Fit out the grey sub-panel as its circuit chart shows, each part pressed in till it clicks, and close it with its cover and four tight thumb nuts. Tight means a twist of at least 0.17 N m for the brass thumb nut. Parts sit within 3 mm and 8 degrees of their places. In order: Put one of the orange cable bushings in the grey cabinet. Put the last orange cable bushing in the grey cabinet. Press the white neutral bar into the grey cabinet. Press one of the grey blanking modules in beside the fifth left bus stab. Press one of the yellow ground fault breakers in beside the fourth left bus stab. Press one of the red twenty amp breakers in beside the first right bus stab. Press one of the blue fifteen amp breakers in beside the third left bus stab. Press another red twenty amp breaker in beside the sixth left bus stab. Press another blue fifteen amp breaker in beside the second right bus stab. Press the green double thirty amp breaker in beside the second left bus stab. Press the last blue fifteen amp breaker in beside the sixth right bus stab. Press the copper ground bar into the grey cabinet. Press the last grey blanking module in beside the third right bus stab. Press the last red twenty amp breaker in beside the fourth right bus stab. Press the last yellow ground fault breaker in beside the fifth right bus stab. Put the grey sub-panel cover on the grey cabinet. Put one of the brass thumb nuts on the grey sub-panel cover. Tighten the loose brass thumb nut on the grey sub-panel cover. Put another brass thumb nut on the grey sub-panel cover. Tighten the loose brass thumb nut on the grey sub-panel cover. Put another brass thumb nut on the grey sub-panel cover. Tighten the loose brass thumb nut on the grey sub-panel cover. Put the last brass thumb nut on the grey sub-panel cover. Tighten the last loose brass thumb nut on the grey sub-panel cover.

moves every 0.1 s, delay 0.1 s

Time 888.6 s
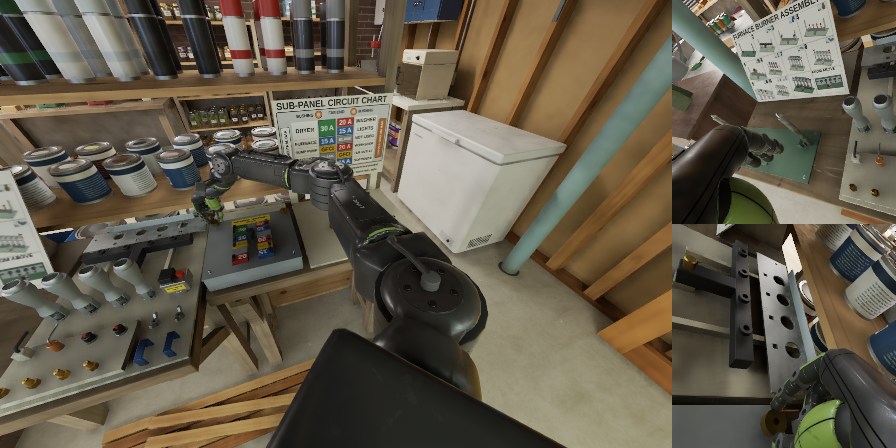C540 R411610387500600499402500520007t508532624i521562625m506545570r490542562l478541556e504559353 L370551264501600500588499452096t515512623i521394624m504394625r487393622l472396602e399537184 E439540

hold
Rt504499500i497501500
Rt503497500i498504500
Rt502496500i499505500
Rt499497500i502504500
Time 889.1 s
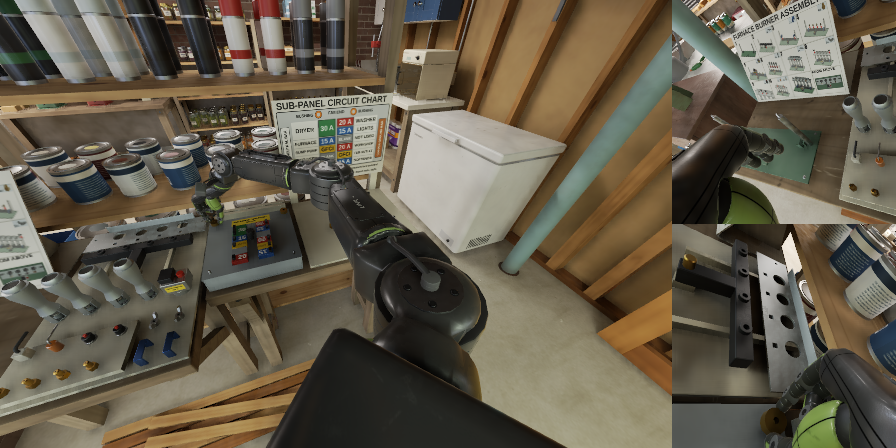C540 R411610387500600499402500521012t514528624i515565626m506545570r490542562l478541556e504559353 L370551264501600500588499452096t515512623i521394624m504394625r487393622l472396602e398537184 E439540

Rt492500499i508501500
Rt487504500i513496500
Rt487507500i513493500
Rt494508500i507493500
Rt503511499i499490498
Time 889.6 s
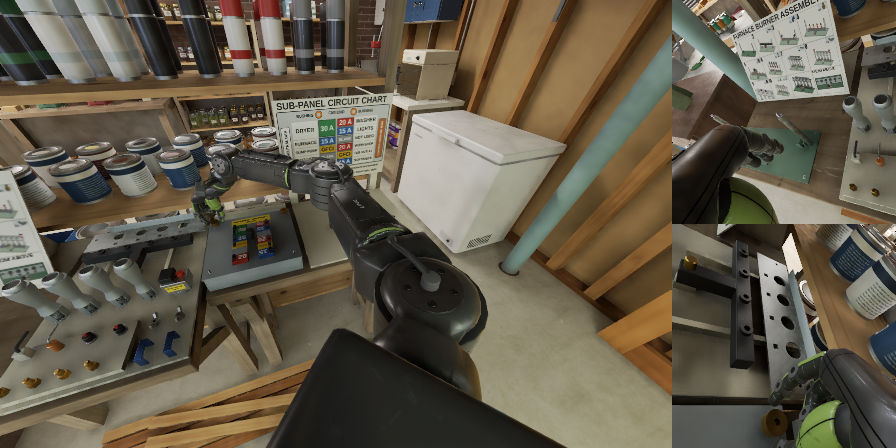C540 R411610386500600499402500521010t502529624i528565626m506545570r490542562l478541556e504559353 L370551265501600500588499452096t515512623i521394624m504394625r487393622l472396602e399537184 E439540

Rt509514498i493486496
Rt511514497i493486495
Rt512509499i494490497
Rt513509498
Rt513509498i494489496
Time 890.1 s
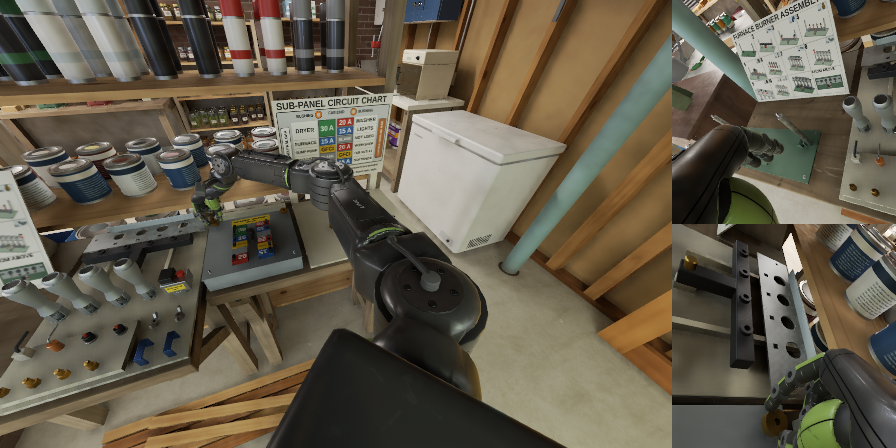C540 R411610387500600499402500521001t503536624i527559625m506545570r490542562l478541556e504559353 L370551265501600500588499452096t515512623i521394624m504394625r487393622l472396602e398537184 E439540

Rt512511496i494488495
Rt512512496i494488495
Rt512514495i495487495
Rt511515495i496487495
Rt510517494
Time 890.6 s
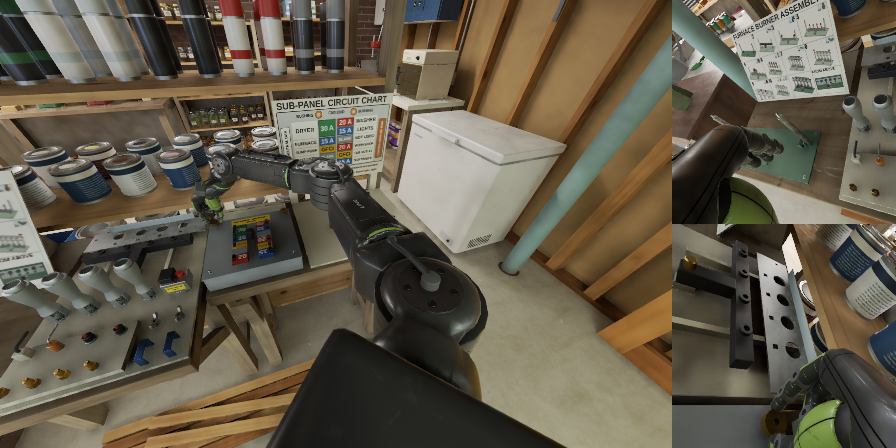C540 R411610387500600499402500520008t510530625i520562626m506545570r490542562l478541556e504559353 L370551265501600500588499452096t515512623i521394624m504394625r487393622l472396602e399537184 E439540

Ri499486495
Rt502499500i498503500
Rt501496500i499506500
Rt499496499i501505500
Rt495499499i506503500
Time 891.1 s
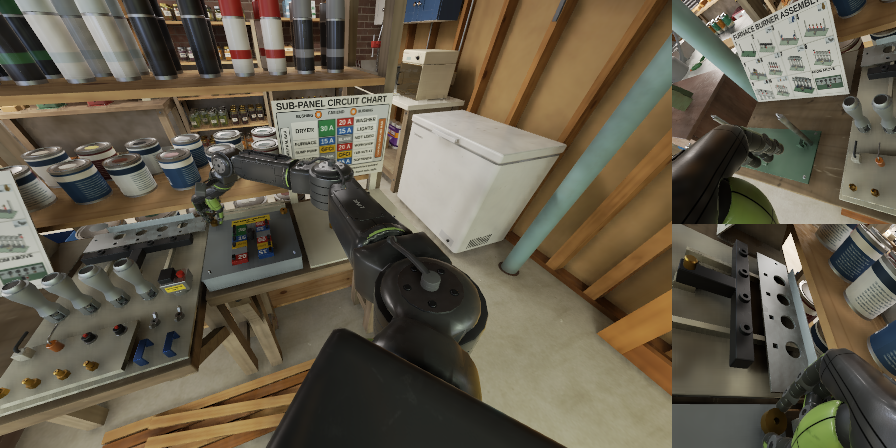C540 R411610387500600499402500521014t515527625i515567626m506545570r490542562l478541556e504559353 L370551265501600500588499452096t515512623i521394624m504394625r487393622l472396602e398537184 E439540

Rt489502500i511498500
Rt486506500i513494500
Rt490508500i509493500
Rt498510500i502491499
Rt507513499i495488497
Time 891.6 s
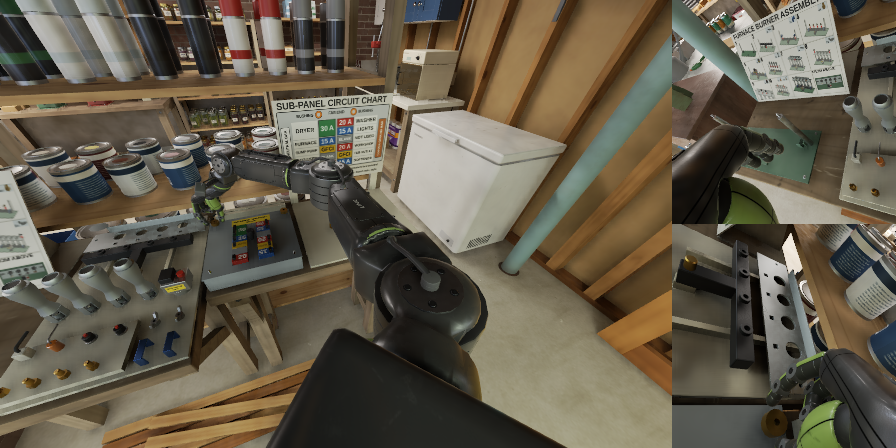C540 R411610387500600499402500521008t501531624i530563626m506545570r490542562l478541556e504559353 L370551265501600500588499452096t515512623i521394624m504394625r487393622l472396602e399537184 E439540

Rt511514497i493485495
Rt513509498i494489496
hold
Rt513509498i494489496
Rt513510497i494489495
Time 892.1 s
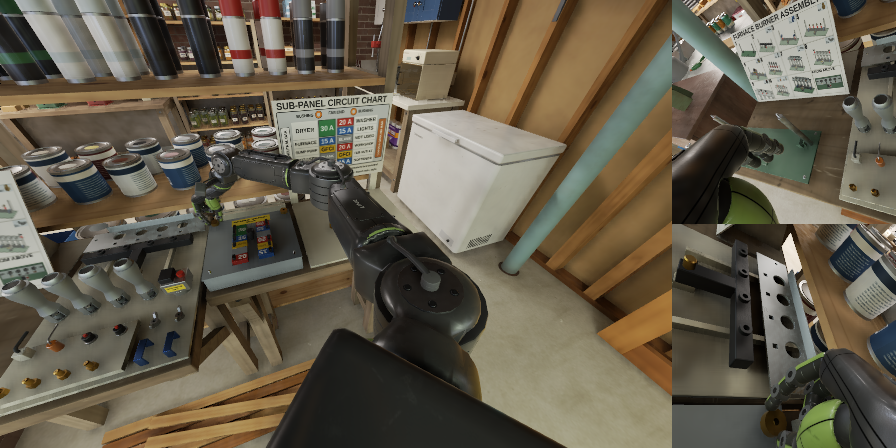C540 R411610387500600499402500521002t504535624i527559625m506545570r490542562l478541556e504559353 L370551265501600500588499452096t515512623i521394624m504394625r487393622l472396602e399537184 E439540

Rt513511496i494488495
R501499498t513513496i494488495
Rt512514495i495487495
Rt511515495i496486495
Rt510516495
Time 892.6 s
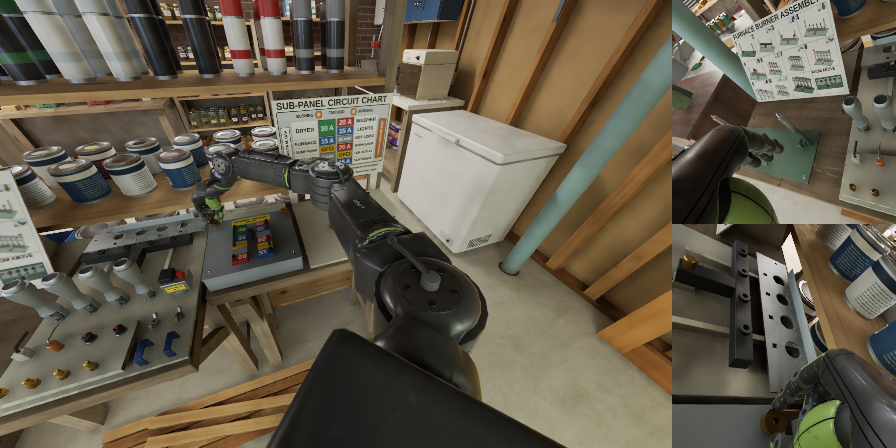C540 R411611387500600499402500521008t510531624i519563626m506545570r490542562l478541556e504559353 L370551264501600500588499452096t515512623i521394624m504394625r487393622l472396602e399537184 E439540

Rt504499500i498502500
Rt503496500i500505500
Rt501496500i500505500
Rt498497500i504503500
Rt491501499i509500500
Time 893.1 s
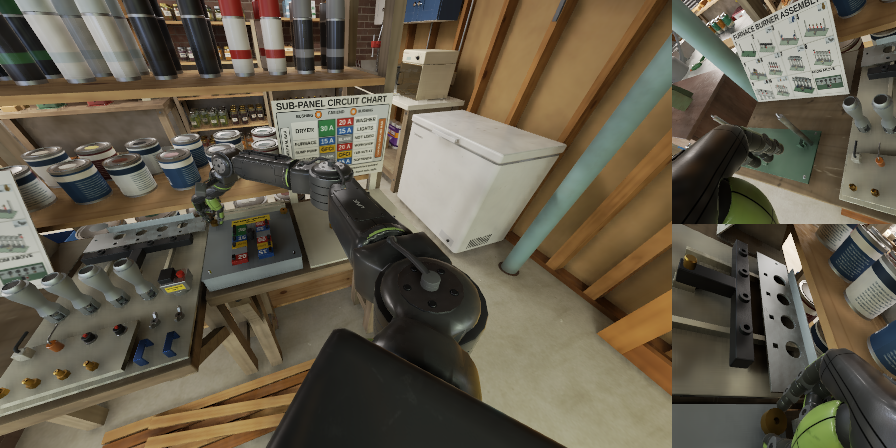C540 R411611387500600499402500520014t515527624i515567625m506545570r490542562l478541556e504559353 L370551264501600500588499452096t515512623i521394624m504394625r487393622l472396602e398537184 E439540

Rt486505500i513496500
Rt487507500i512494500
Rt495508500i505492500
Rt504511499i497489498
Rt511514498i493485496
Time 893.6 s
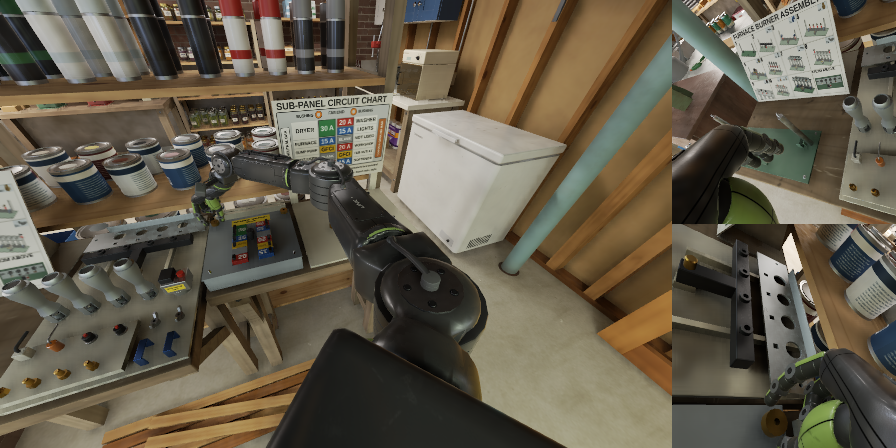C540 R411611387500600499402500520006t500532624i531562626m506545570r490542562l478541556e504559353 L370551265501600500588499452096t515512623i521394624m504394625r487393622l472396602e398537184 E439540

Rt513510499i494489496
hold
Rt512509498i494490496
Rt512510497i494489495
Rt513511496i494488495
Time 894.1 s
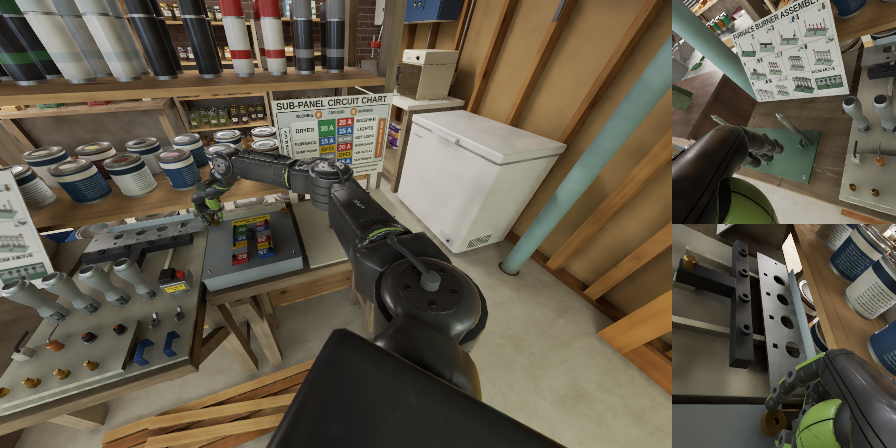C540 R411611387500600499402500521003t505535625i527560626m506545570r490542562l478541556e504559353 L370551265501600500588499452096t515512623i521394624m504394625r487393622l472396602e398537184 E439540

Ri494488495
Rt512514495
Rt511515495i496486495
Ri497486495
Rt504500500i496501500
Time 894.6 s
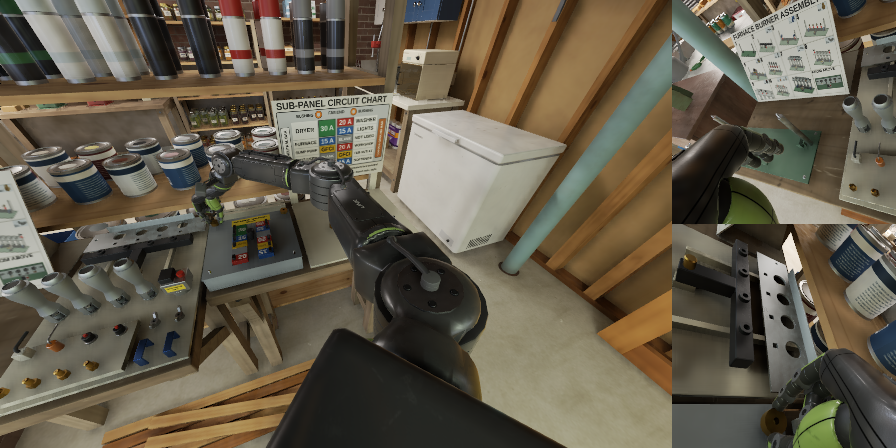C540 R411611387500600499402500521009t512530625i519563626m506545570r490542562l478541556e504559353 L370551265501600500588499452096t515512623i521394624m504394625r487393622l472396602e398537184 E439540

Rt502498499i498504500
Rt501497499i499506500
Rt499498499i502504500
Rt493499500i507501500
Rt488503500i512497500
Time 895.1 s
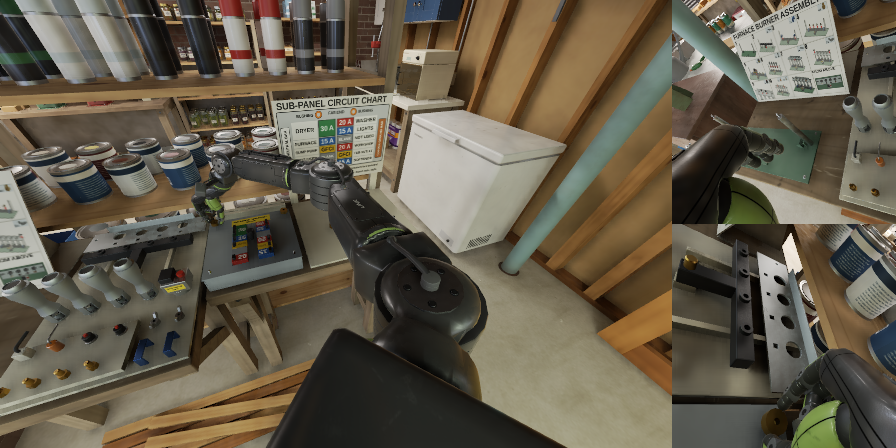C540 R411611387500600499402500520015t515526624i515568626m506545570r490542562l478541556e504559353 L370551265501600500588499452096t515512623i521394624m504394625r487393622l472396602e398537184 E439540

Rt486507500i513494500
Rt491508500i508493500
Rt500510500i500491499
Rt509513498i494487496
Rt512514497i493485495
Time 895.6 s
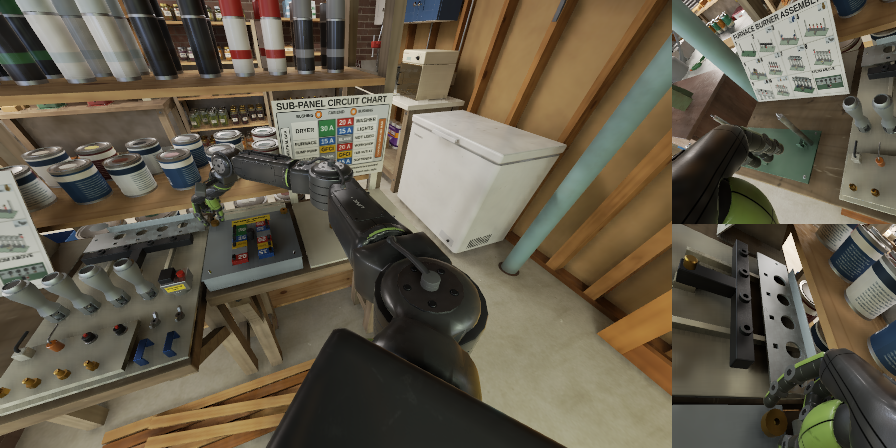C540 R411611387500600499402500521003t500534624i530560626m506545570r490542562l478541556e504559353 L370551265501600500588499452096t515512623i521394624m504394625r487393622l472396602e398537184 E439540

Rt513509499i494489497
Rt513508499i495489496
Rt513509498i494489495
Rt513510497i494488495
Rt513511496i494488495
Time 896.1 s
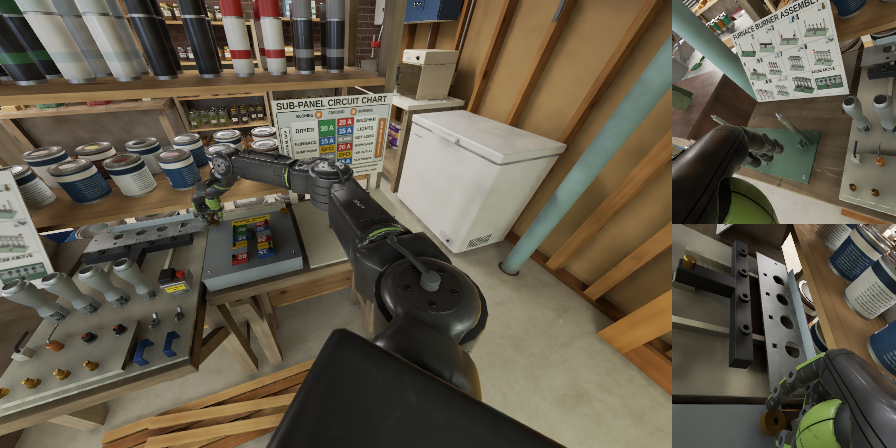C540 R411611387500600499402500521003t505534624i525561626m506545570r490542562l478541556e504559353 L370551265501600500588499452096t515512623i521394624m504394625r487393622l472396602e399537184 E439540

Ri495487495
Rt512514495i496486495
Ri497486495
Rt510516495
Rt504499500i497502500
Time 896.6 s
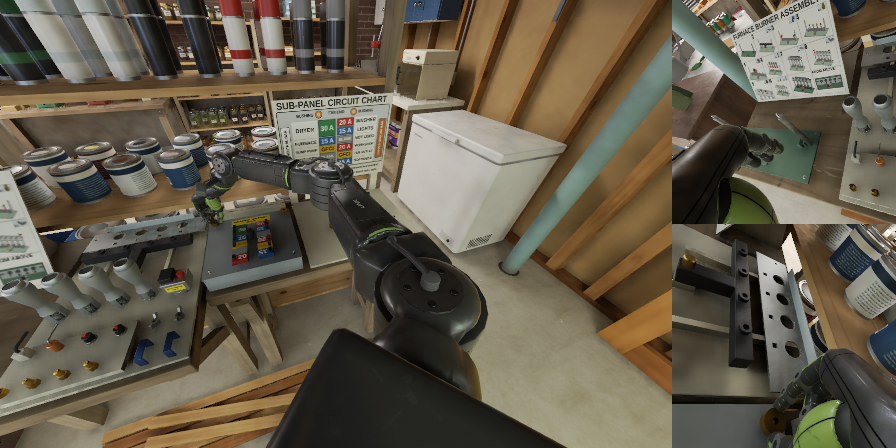C540 R411611387500600499402500521008t511531624i517563626m506545570r490542562l478541556e504559353 L370551264501600500588499452096t515512623i521394624m504394625r487393622l472396602e399537184 E439540

Rt503496500i499505500
Rt502495500i500505500
Rt497498500i505503500
Rt490501500i510499500
Rt486505500i513495500
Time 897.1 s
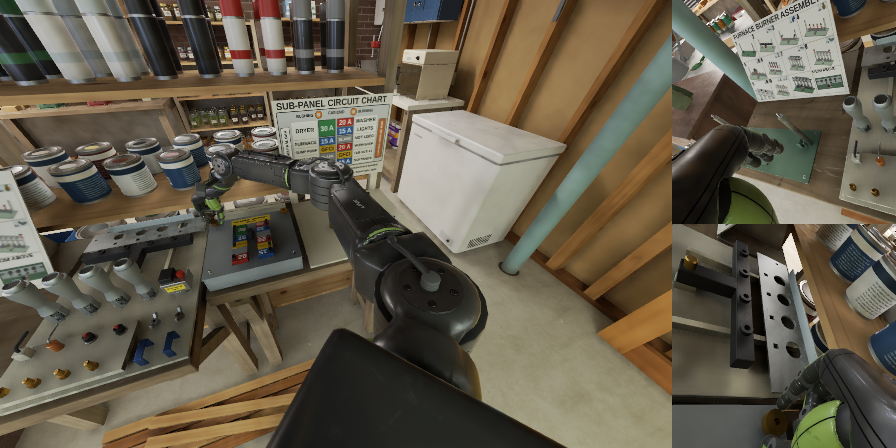C540 R411611387500600499402500520015t514526625i517568626m506545570r490542562l478541556e504559353 L370551264501600500588499452096t515512623i521394624m504394625r487393622l472396602e398537184 E439540

Rt488507500i511494500
Rt496509499i503492499
Rt506513498i496488497
Rt511515497i492485495
Rt513509499i494489497
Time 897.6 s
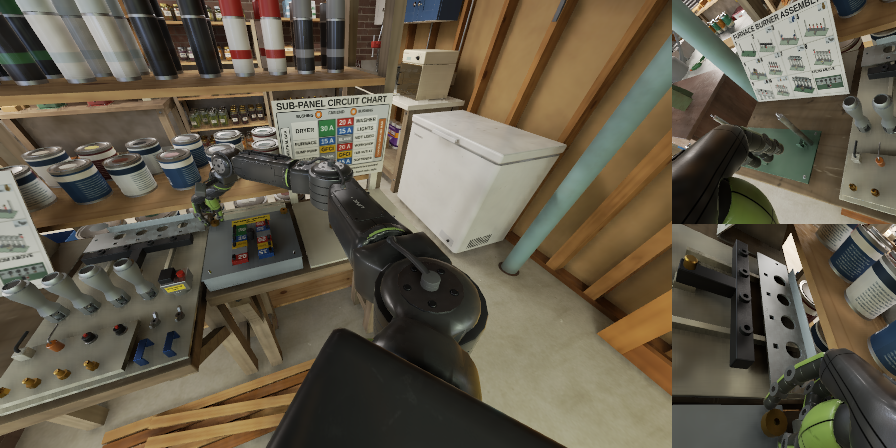C540 R411611387500600499402500521001t502536624i529559625m506545570r490542562l478541556e504559353 L370551265501600500588499452096t515512623i521394624m504394625r487393622l472396602e398537184 E439540

hold
Rt513509498i495489496
Rt512510497i494489495
Rt512511496
Rt512513495i494488494
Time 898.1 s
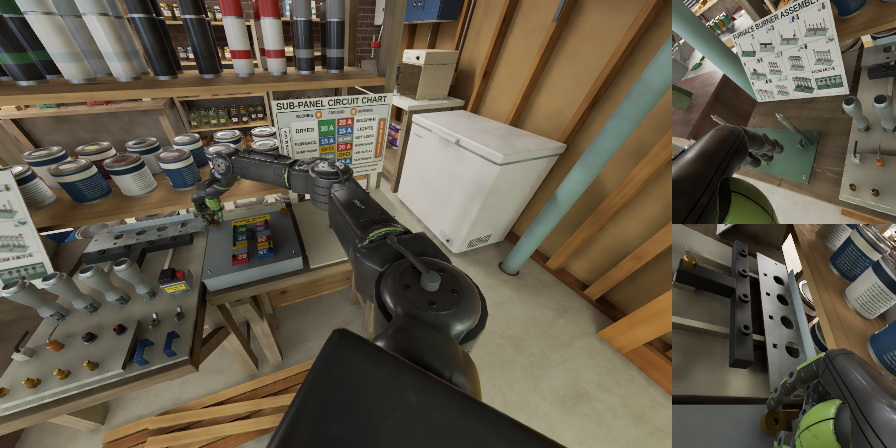C540 R411610387500600499402500521004t506533625i525561626m506545570r490542562l478541556e504559353 L370551265501600500588499452096t515512623i521394624m504394625r487393622l472396602e399537184 E439540

Rt512514495i495487495
Rt511515495i496486495
hold
Rt503500499i498501500
Rt501498499i499504500
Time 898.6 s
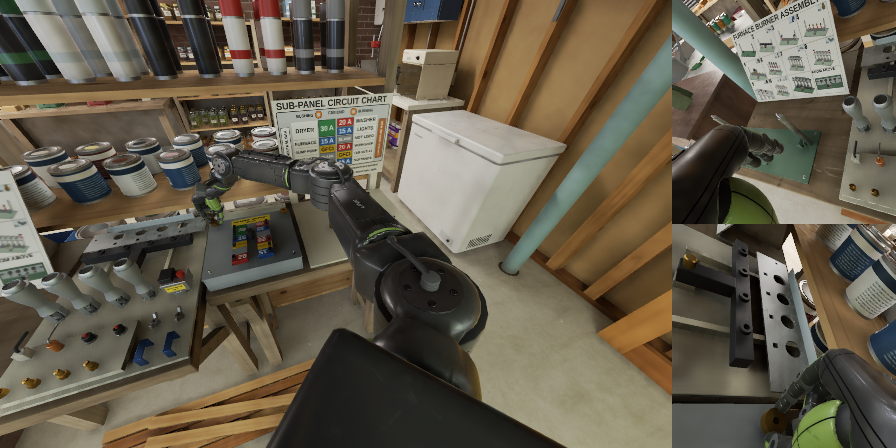C540 R411611387500600499402500521009t514530625i516563625m506545570r490542562l478541556e504559353 L370551265501600500588499452096t515512623i521394624m504394625r487393622l472396602e398537184 E439540

Rt501496499i499505500
Rt498498500i502504500
Rt492500500i508501500
Rt487504500i513497500
Rt487507500i513494500
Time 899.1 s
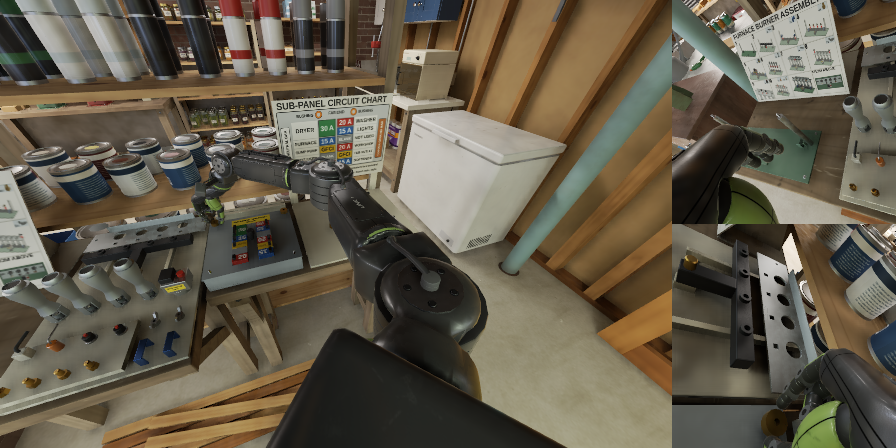C540 R411611387500600499402500521016t512526624i518568625m506545570r490542562l478541556e504559353 L370551265501600500588499452096t515512623i521394624m504394625r487393622l472396602e399537184 E439540

Rt493508500i507493500
Rt502511499i499490498
Rt509514498i493486496
Rt511514498i492485496
Rt513509499i494489497
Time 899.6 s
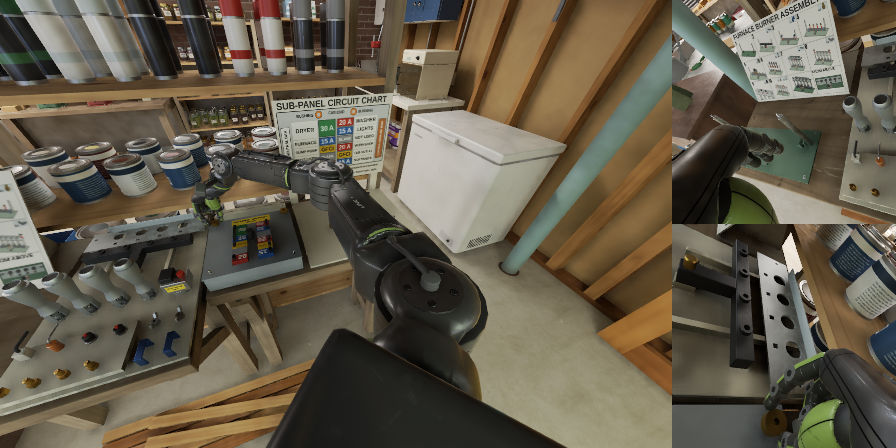C540 R411611387500600499402500521001t502536624i529559625m506545570r490542562l478541556e504559353 L370551265501600500588499452096t515512623i521394624m504394625r487393622l472396602e399537184 E439540

hold
Rt513509498i495489495
Rt513511497i494489495
Rt513512496
Rt513513495i495487495
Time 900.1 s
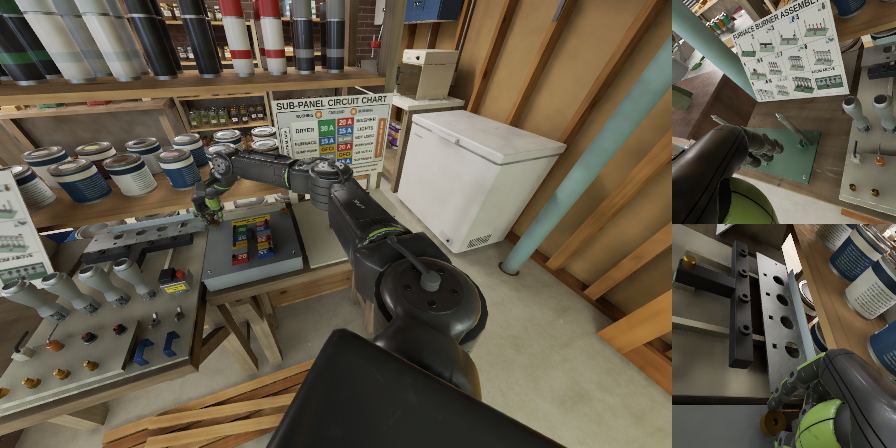C540 R411610387500600499402500521004t505534624i524561626m506545570r490542562l478541556e504559353 L370551265501600500588499452096t515512623i521394624m504394625r487393622l472396602e399537184 E439540

Rt512514495i496486495
Rt512515495
Ri499486495
Rt504498500i498503500
Rt502495500i499506500
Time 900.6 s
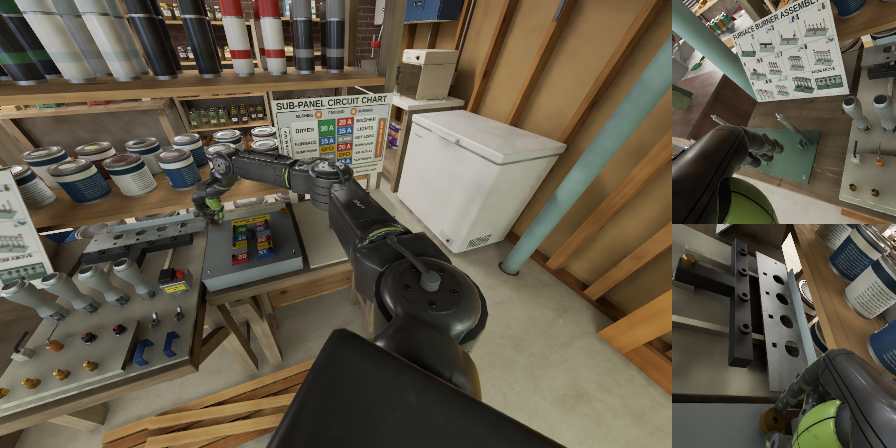C540 R411611387500600499402500521008t514531624i516563626m506545570r490542562l478541556e504559353 L370551264501600500588499452096t515512623i521394624m504394625r487393622l472396602e399537184 E439540

Rt500496500i501505500
Rt495498500i506502500
Rt489502500i511498500
Rt486506500i513494500
Rt490508499i509493499
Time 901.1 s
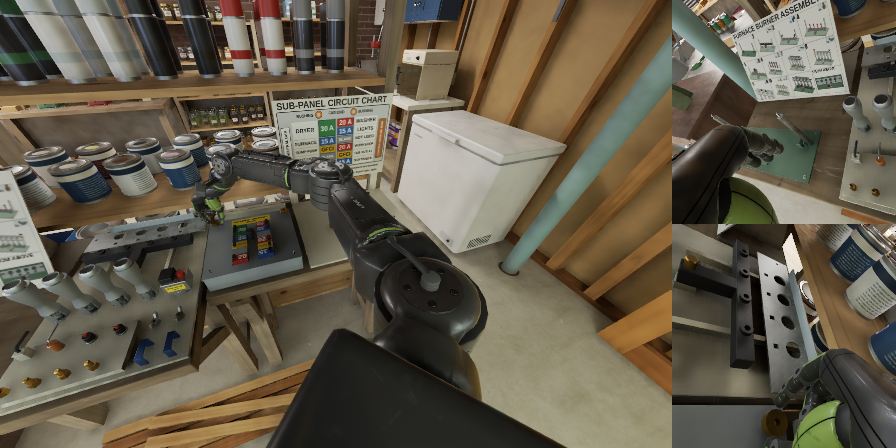C540 R411611387500600499402500520015t510526625i522568626m506545570r490542562l478541556e504559353 L370551265501600500588499452096t515512623i521394624m504394625r487393622l472396602e399537184 E439540

Rt498510499i502491499
Rt507513498i495488497
Rt511514498i492485496
Rt513509499i494489497
Ri495490496
